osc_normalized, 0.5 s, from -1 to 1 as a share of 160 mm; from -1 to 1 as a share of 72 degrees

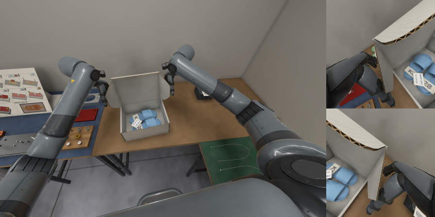R 627 -160 1030, -29 9 -95, 95 12 -28, 96, tips 20 -11 123, 29 103 124, 6 107 125, -18 107 121. L 617 182 1030, -30 -10 -95, -95 7 29, 96, tips 20 13 122, 29 -107 123, 6 -107 125, -18 -107 121. Base. Head -12 50. Camera 124 -16 1475, 63 -13 -77, -21 -98 0

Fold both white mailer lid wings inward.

[-0.110, 0.149, -0.013, -0.008, 0.025, -0.332, -1.00, -0.017, -0.011, -0.002, 0.000, 0.000, 0.000, 0.000, 0.000, 0.000, 0.000, 0.000, 0.000, -0.103, -0.146, -0.012, 0.007, 0.013, 0.332, -1.00, -0.015, 0.002, -0.004, 0.000, 0.000, 0.000, 0.000, 0.000, 0.000, 0.000, 0.000, 0.000, 0.000, 0.000, 0.000, 0.000, 0.000]
